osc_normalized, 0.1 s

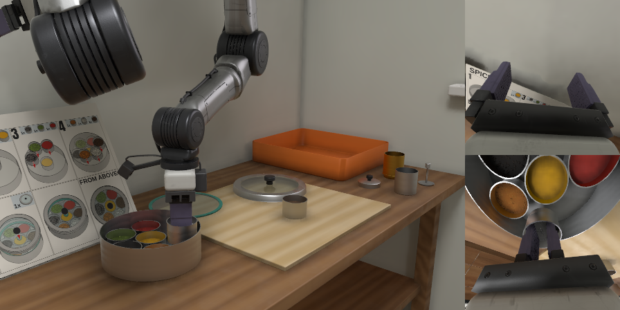R 0 -38 85, 0 0 -100, 69 -72 0, 16. L 281 80 441, 95 14 -27, 18 -98 12, 94. Base. Camera -601 572 429, 60 -76 -25, -79 -62 0

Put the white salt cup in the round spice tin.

[-0.002, 0.004, -0.045, 0.000, 0.000, 0.000, 0.60, 0.000, 0.000, 0.000, 0.000, 0.000, 0.000, -1.00, 0.000, 0.000, 0.000]
